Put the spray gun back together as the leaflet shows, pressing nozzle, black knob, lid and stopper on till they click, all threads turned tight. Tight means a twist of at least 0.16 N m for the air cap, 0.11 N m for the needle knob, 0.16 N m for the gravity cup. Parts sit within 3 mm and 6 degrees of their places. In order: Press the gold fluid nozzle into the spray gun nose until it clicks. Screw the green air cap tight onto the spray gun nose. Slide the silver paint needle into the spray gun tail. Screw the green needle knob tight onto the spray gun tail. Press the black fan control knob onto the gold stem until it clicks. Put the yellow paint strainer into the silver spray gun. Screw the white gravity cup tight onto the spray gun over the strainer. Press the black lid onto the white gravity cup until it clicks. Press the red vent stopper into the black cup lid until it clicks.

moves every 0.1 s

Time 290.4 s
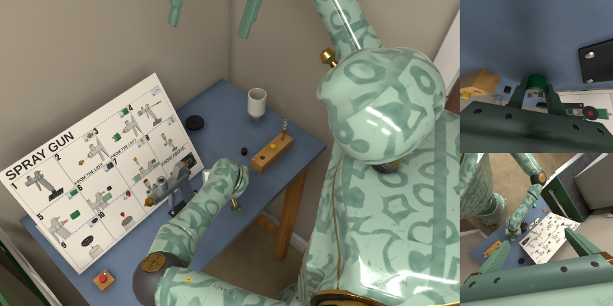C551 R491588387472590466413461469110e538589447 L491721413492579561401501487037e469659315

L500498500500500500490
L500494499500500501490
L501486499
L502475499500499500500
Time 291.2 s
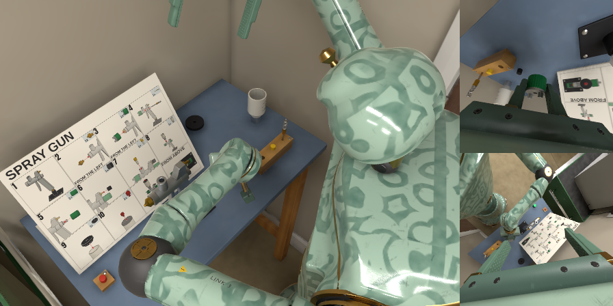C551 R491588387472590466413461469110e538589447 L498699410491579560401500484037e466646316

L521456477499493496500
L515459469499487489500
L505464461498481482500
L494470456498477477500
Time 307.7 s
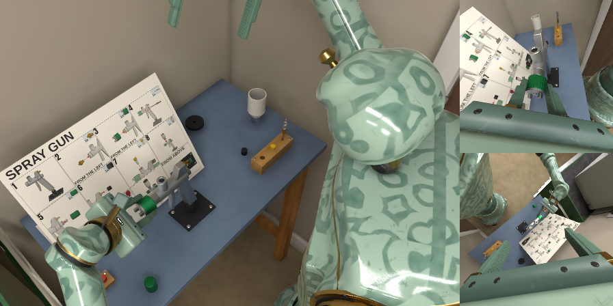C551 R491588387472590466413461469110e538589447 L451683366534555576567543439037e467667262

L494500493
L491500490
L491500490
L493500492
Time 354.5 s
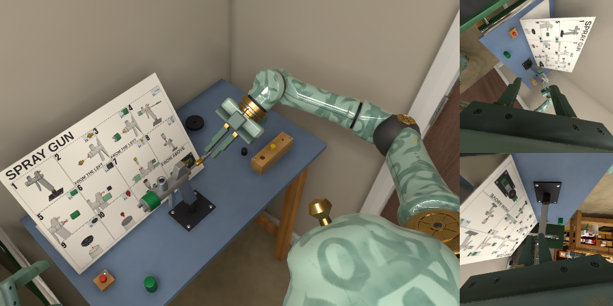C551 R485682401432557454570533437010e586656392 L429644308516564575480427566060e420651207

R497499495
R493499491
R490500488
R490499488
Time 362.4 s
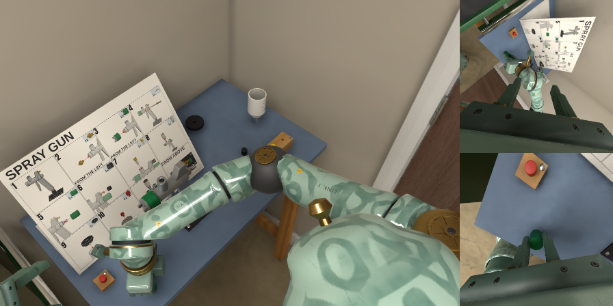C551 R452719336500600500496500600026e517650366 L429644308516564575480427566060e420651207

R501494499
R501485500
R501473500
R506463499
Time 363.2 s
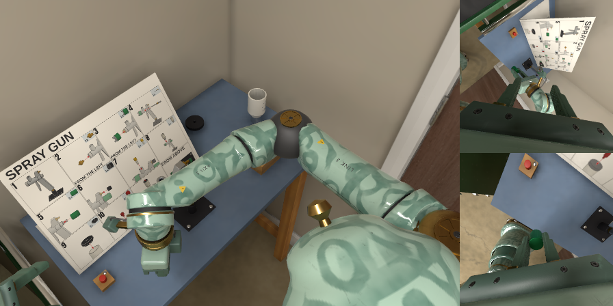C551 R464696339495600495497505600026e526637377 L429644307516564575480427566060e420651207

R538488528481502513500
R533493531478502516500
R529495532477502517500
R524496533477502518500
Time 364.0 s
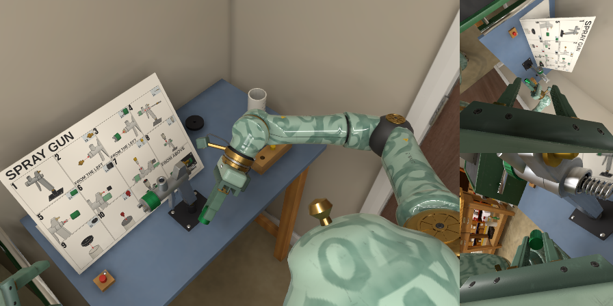C551 R484692365453568444486558581026e583656392 L429644308516564575480427566060e420651207

R515496539477503518500
R513495541477502518500
R512494543477502518500
R506492544478502518500
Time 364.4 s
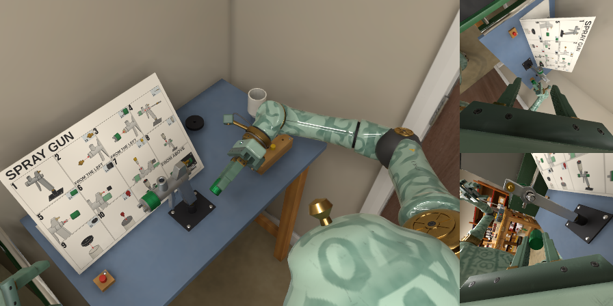C551 R490689382438532428471575559026e589664389 L429644308516564575480427566060e420651207

R498490544479502517500
R490489534483502514500
R484491515490501508500
R486494501496500503500
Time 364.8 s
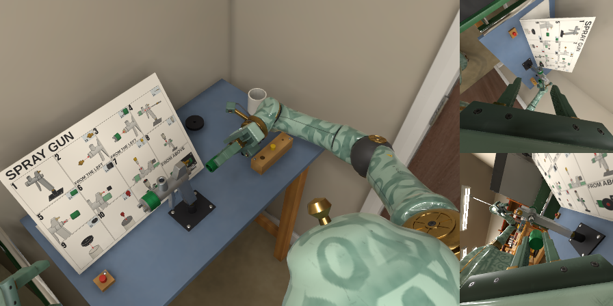C551 R487685397433501426456580541026e576669388 L429644308516564575480427566060e420651207

R492496498
hold
R500500499
hold
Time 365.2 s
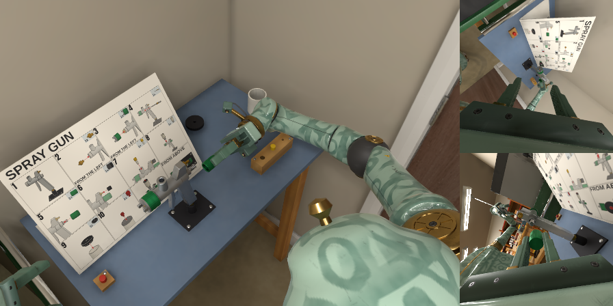C551 R485685396433500426456580540026e574669388 L429644308516564575480427566060e420651207

R499499499
R498498499
R496496499
R493492499
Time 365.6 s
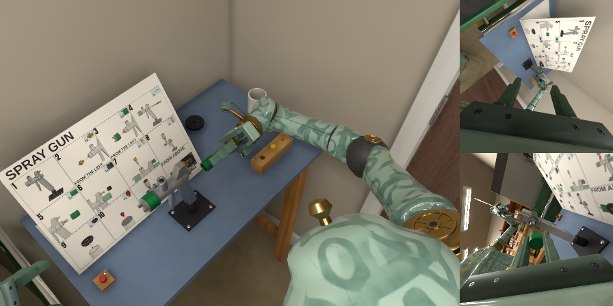C551 R484684396433500426456580540026e573669388 L429644308516564575480427566060e420651207

R492490500
R492490500
R492493499
R491496495
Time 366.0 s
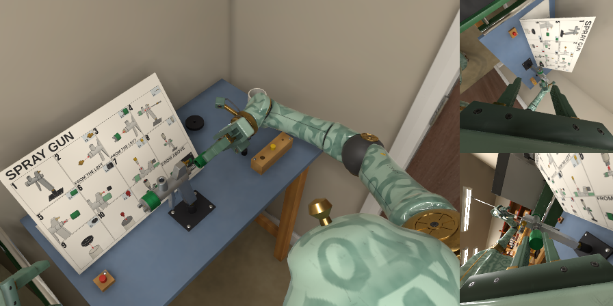C551 R481680396433500426456580540026e571667388 L429644308516564575480427566060e420651207

R491498492
R491499490
R492499490
R493499492
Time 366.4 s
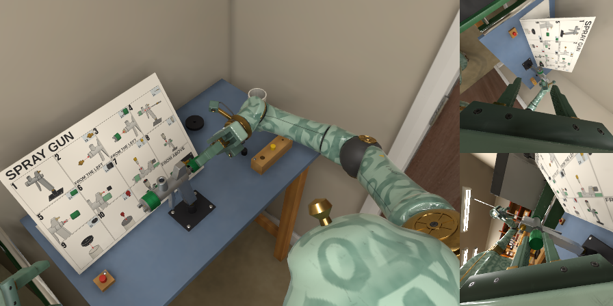C551 R477680392433500426456580540026e570668388 L429644308516564575480427566060e420651207

R495499494
R496500494
R496499495
R496499495
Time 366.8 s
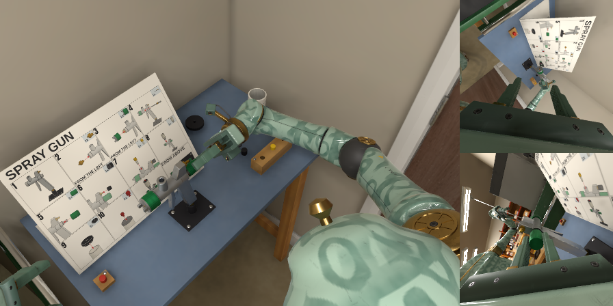C551 R475680390433500426456581540026e569669387 L429644308516564575480427566060e420651207

R497498497
hold
hold
R497498497492501492500
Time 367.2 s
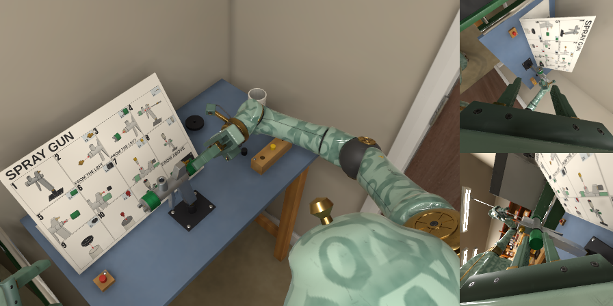C551 R475680390433500426457581539026e569669387 L429644308516564575481427566060e420651207

R498498498483501482500
R498498498474501472500
R498498498467501465500
R497499498464501461500
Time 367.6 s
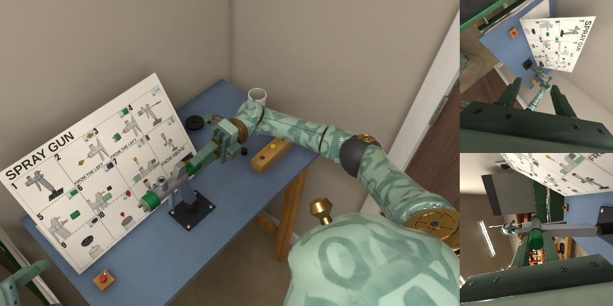C551 R475680390433500426497600502026e569668388 L429644308516564575480427566060e420651207

R497499498464502461500
R497499498464502461500
R498499498464501460500
R498499498464501460500
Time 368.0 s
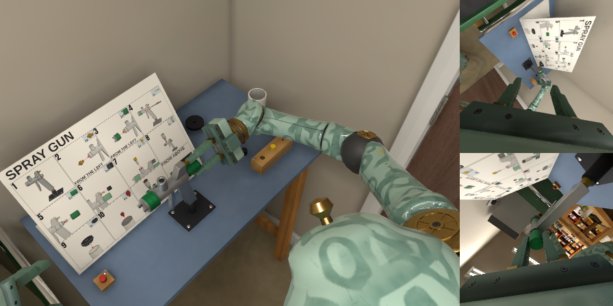C551 R475680390433499426549575455026e570666389 L429644308516564575480427566060e420651207

R498499498464501460500
R498499498464501460500
R498499498464501460500
R498499498464501461500
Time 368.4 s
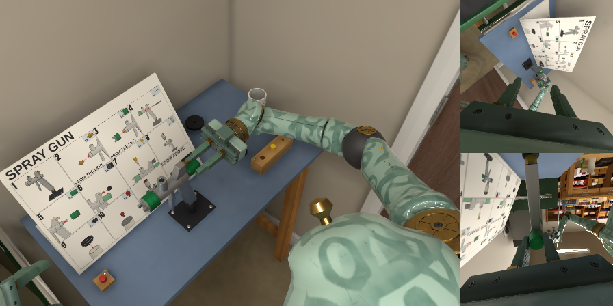C551 R475680390432500426574507433026e570663390 L429644308516564575480427566060e420651207

R498499498464501461500
R498499498464501461500
R498499498463501460500e498489503
R498499498463501460500
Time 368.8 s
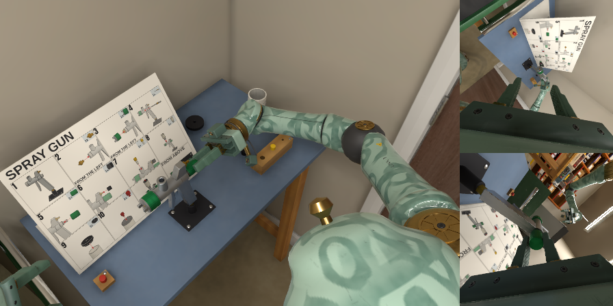C551 R475680390433500426561443445026e569660391 L429644308516564575480427566060e420651207

R498499498464501460500
R498499498464501461500
R498499498464501461500
R498499498464501460500
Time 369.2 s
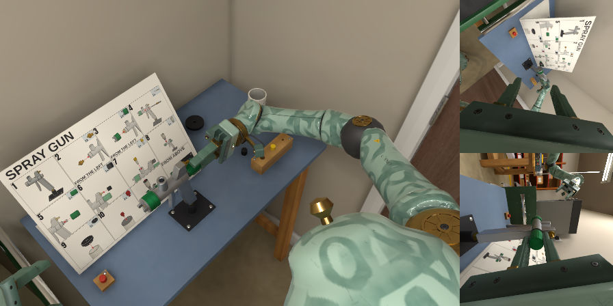C551 R475680390433499426509401493026e568657392 L429644308516564575480427566060e420651207

R499499498465501461500
R499499498471501467500
R499499499478501475500
R501499501488501485500
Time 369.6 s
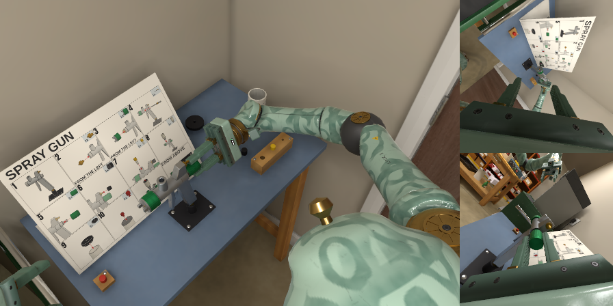C551 R475680390433499426470409529026e568655392 L429644308516564575480427566060e420651207

R503499503
hold
R503499503
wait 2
R503499503501500499522
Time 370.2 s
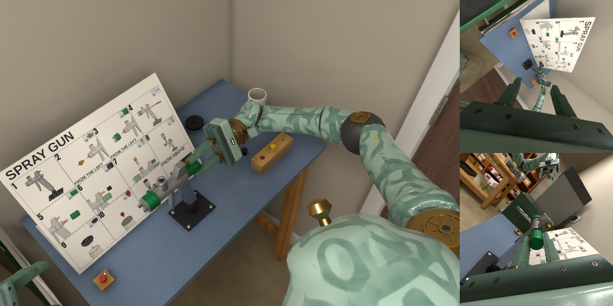C551 R475680390433499426466412532026e568654392 L429645307516564575480427566060e420651207

hold
hold
hold
R500499499505500505500
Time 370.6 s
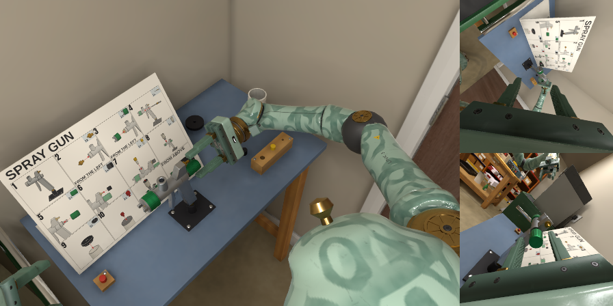C551 R476680391432500426465411531048e568654392 L429644308516564575480427566060e420651207

R500499499512500514500
R500500499522500523500
R500500500530499532500
R500500500535499538500
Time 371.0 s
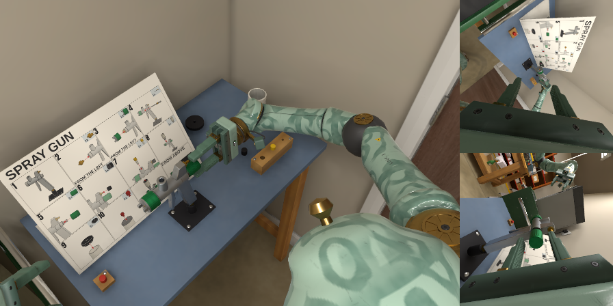C551 R475680391432500426502400498048e569656392 L429644308516564575480427566060e420651207

R500499499537499540500
R500499499538499540500
R501499499537499540500
R500499500537499540500
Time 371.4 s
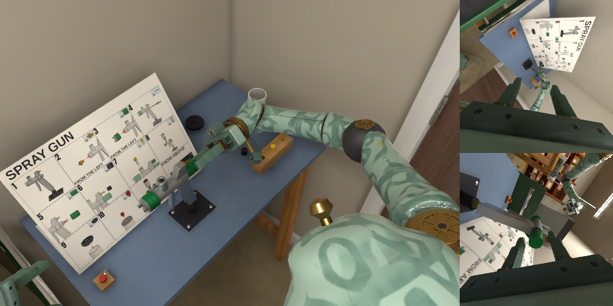C551 R476680390433500426554432451048e569659391 L429644308516564575480427566060e420651207

R500500500537500540500
R500499500537500540500
R500500499537499540500e501503498
R500499499537499540500
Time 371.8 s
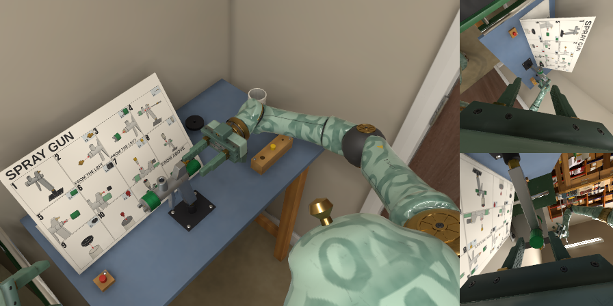C551 R475680390433500426574504433048e570662390 L429644308516564575480427566060e420651207

R500499499537499540500
R501500499537499540500
R500500500537500540500
R500500500537500540500
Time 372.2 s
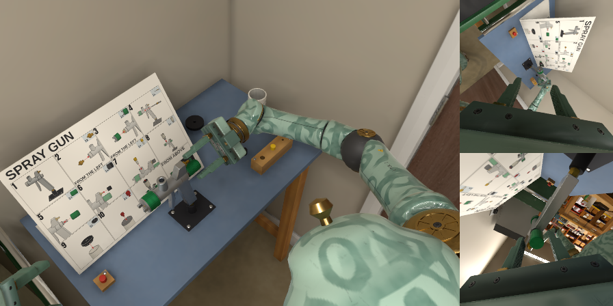C551 R475680391432500426549574454048e570665389 L429644308516564575480427566060e420651207

R500499499537500540500
R501499499537499540500
R501499500537499540500
R500499500537500540500
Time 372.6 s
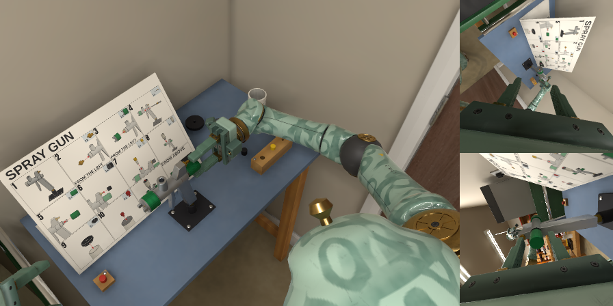C551 R476680391433500426496600503048e569668388 L429644308516564575480427566060e420651207

R500499499537500540500
R500500499537499540500
R500499500537499540500
R500499500537500540500
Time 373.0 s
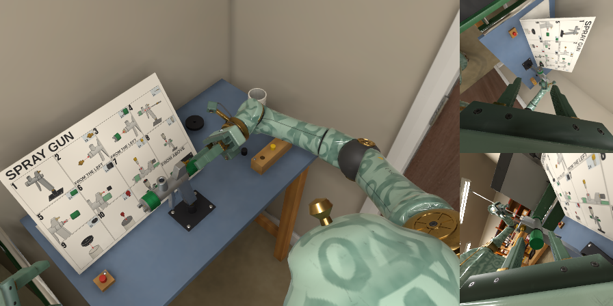C551 R475680391432500426445567550048e569670387 L429644308516564575480427566060e420651207

R500499499537500540500
R500500499534499536500
R500500500527499529500
R501499500518500519500
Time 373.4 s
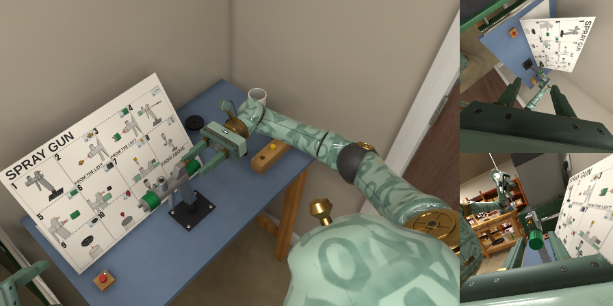C551 R475680391432500426426508567048e568672386 L429644308516564575480427566060e420651207

R501499500508500509500
R501499500
hold
hold
hold
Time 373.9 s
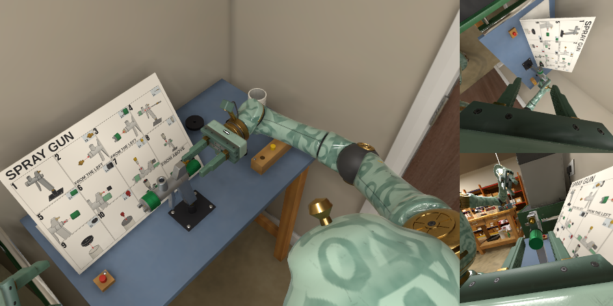C551 R475680391432500426426502568048e569672385 L429644308516564575480427566060e420651207

R500499499500500500460
R500499499500500500460
R500500500500500500461
R500500500
R500500500499500498500
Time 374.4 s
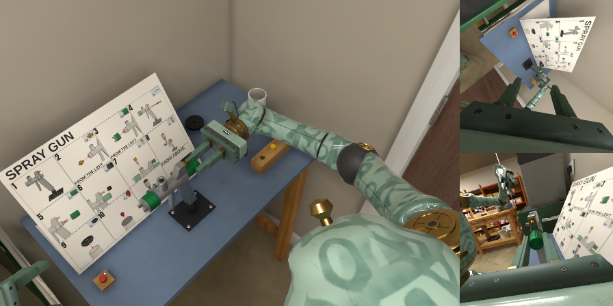C551 R475680390432500426426502568026e569672385 L429644308516564575480427566060e420651207

R500500500492500491500
R500500500484501482500
R500500500475501472500
R500500500468501465500
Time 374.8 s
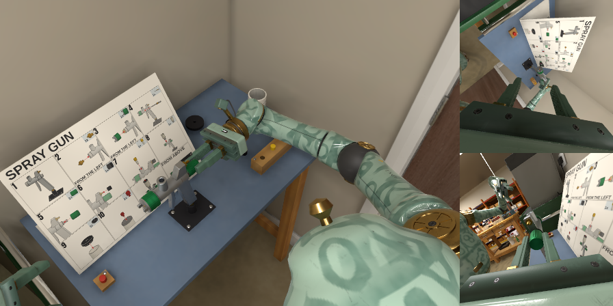C551 R475680390433500426431534563026e569671386 L429644308516564575480427566060e420651207

R501500500465501462500
R501500500464501461500
R501500500464501460500e503492504
R501499500464501460500
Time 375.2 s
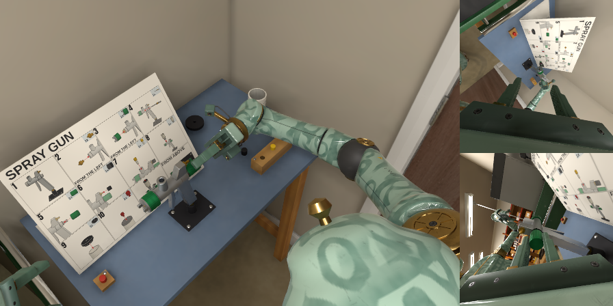C551 R475680390433499426467590529026e569669387 L429645308516564575480427566060e420651207

R501499500465501461500
R501499500465501461500
R501499500465501460500
R501499500464501460500
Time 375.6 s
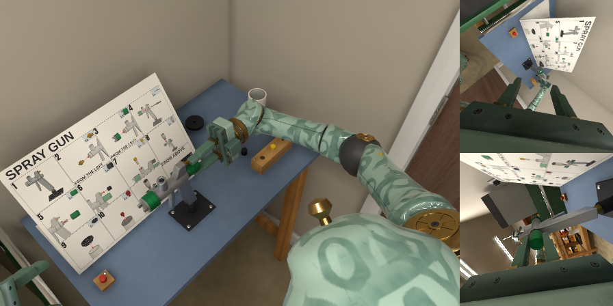C551 R475680390433499426522595479026e569667388 L429644308516564575480427566060e420651207

R501498500464501460500
R501498500465501461500
R501498500465500461500
R501498500464500461500
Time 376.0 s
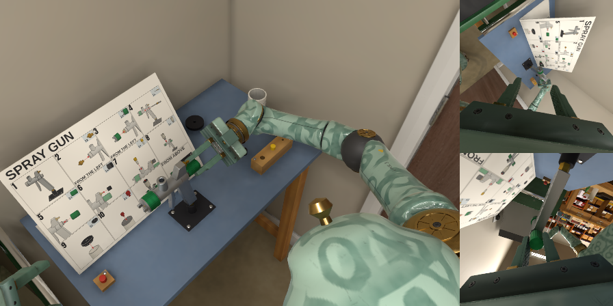C551 R475680390432500426565547440026e570665389 L429644308516564575480427566060e420651207

R501498500464501461500
R501498500464501461500
R501498501464501461500e500489504
R501498501463501461500
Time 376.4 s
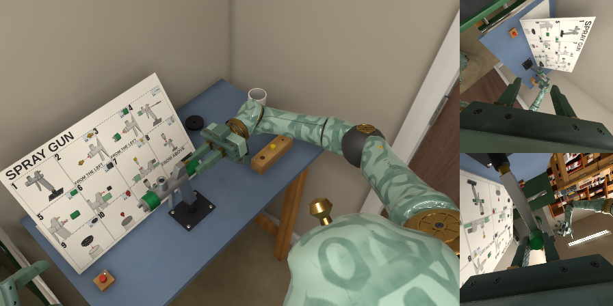C551 R475680390433500426573481434026e570662390 L429644308516564575480427566060e420651207

R501498501463501461500
R500498501464501461500
R500498501464502461500
R500498502464502461500
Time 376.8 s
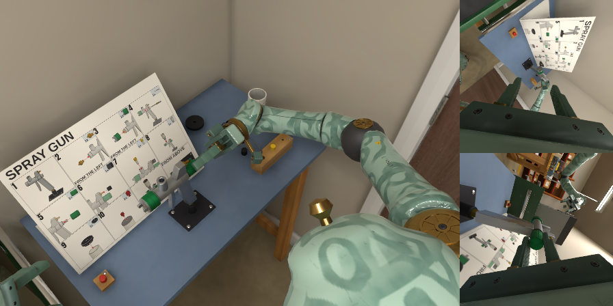C551 R475680390433500425543418462026e569658391 L429644308516564575480427566060e420651207

R500498502464502461500
R500499502466502462500
R500499502471501467500
R500499502478501475500
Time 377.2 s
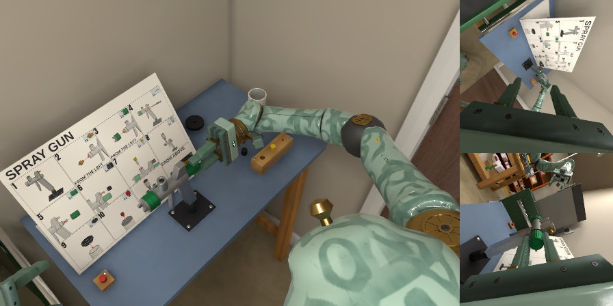C551 R475680390433499426485402514026e568656392 L429644308516564575480427566060e420651207

R500499502488501486500
hold
hold
R500499502501501500522
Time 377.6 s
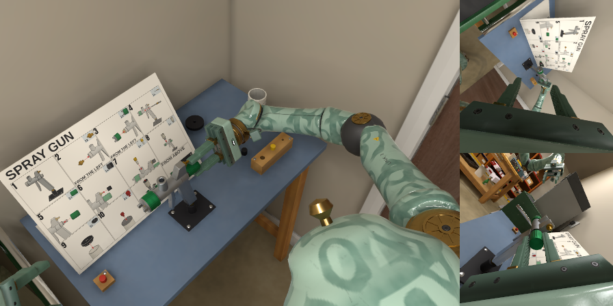C551 R475680390433499426473407525026e568655392 L429644308516564575480427566060e420651207

hold
hold
hold
R501500499502500501500
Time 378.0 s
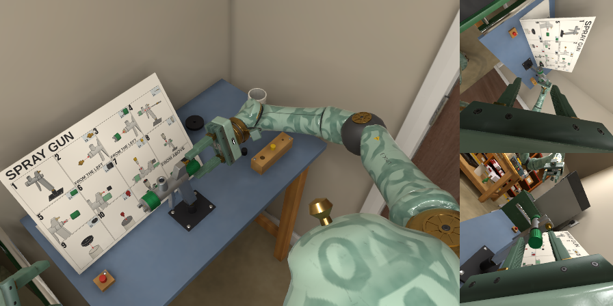C551 R475680390432500426474407525048e568655392 L429644308516564575480427566060e420651207

R501500499508500508500
R501500499517500517500
R501501499526499528500
R501500499533499535500
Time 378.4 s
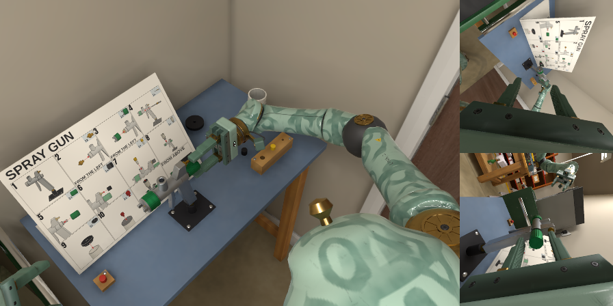C551 R475680390433500426503400497048e569656392 L429644308516564575480427566060e420651207

R500500499535499538500
R501499500536499539500
R500500499536499539500e501504498
R500499500536500539500
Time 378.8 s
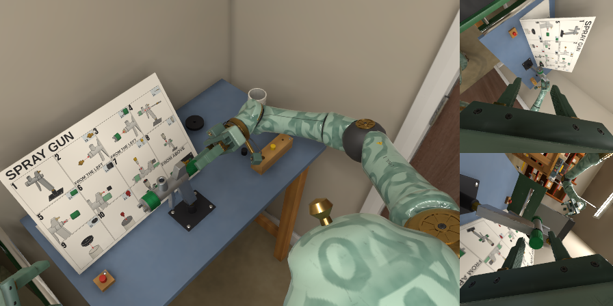C551 R475680390433500426553431451048e570659391 L429644308516564575480427566060e420651207

R500499500536500539500
R500500500536499539500
R500500499536499538500
R500499499536499538500
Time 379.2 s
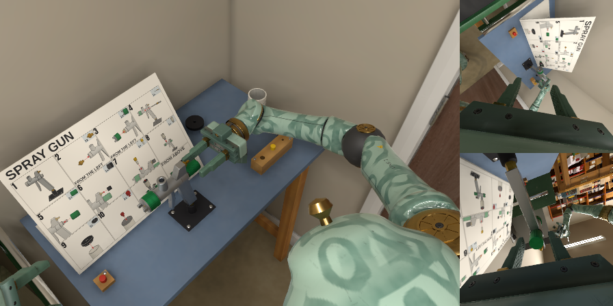C551 R475680390433500426574500433048e570662390 L429644308516564575480427566060e420651207

R500499499536500539500
R500499500536500539500
R500500500536499539500
R500499500536499539500
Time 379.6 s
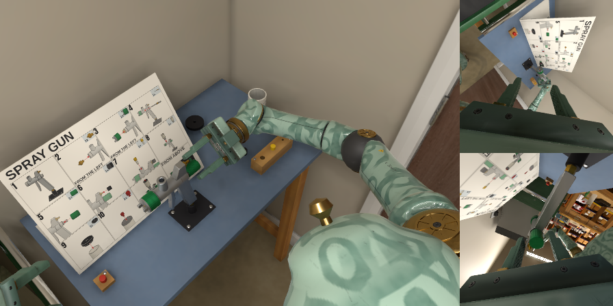C551 R475680390433500426553570452048e570665389 L429644308516564575480427566060e420651207

R500500499536499539500
R501499499536500539500
R500499500536500539500
R500499500536500539500
